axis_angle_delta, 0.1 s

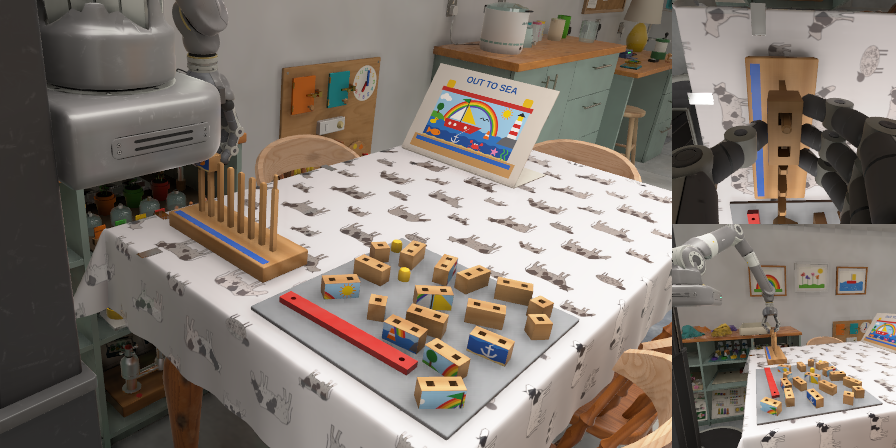R 454 362 179, 4 0 -100, 100 -4 4, 25, tips 0 -25 175, 30 22 178, 0 23 178, -30 24 178. Base. Camera -275 -646 612, 68 59 -43, 68 -73 8

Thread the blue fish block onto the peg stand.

position: -0.1 0.1 -3.8; rotation: 0.93 -0.33 0.15 0.2; gripper: 1.0; thumb: 0.0 1.3 -0.4; index: 0.0 -0.8 -0.2; middle: 0.0 -0.8 -0.2; ring: 0.0 -0.8 -0.2
base: 0.0 0.0 0.0
